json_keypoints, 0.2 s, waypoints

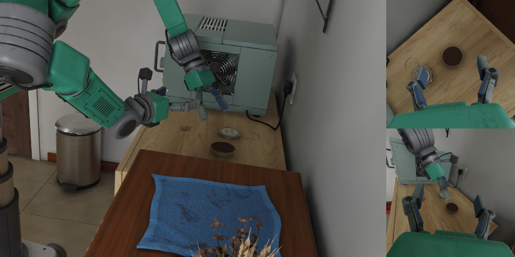R 510 128 198, 39 92 0, 92 -39 1, 98. L 580 275 114, 57 -21 -80, -35 -94 0, 98. Camera 779 -889 592, -20 89 -41, 96 26 10
{"right": {"points": [462.6, 18.1, 198.8, 455.3, 151.7, 197.7, 564.1, 105.3, 199.1]}, "left": {"points": [511.7, 300.0, 210.2, 559.1, 219.5, 114.5, 600.2, 330.0, 114.5]}}

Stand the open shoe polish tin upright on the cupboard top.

{"right": {"points": [462.7, 18.0, 198.9, 455.4, 151.6, 197.7, 564.2, 105.1, 199.0]}, "left": {"points": [497.8, 305.8, 233.6, 544.7, 225.0, 138.0, 585.9, 335.4, 137.5]}}
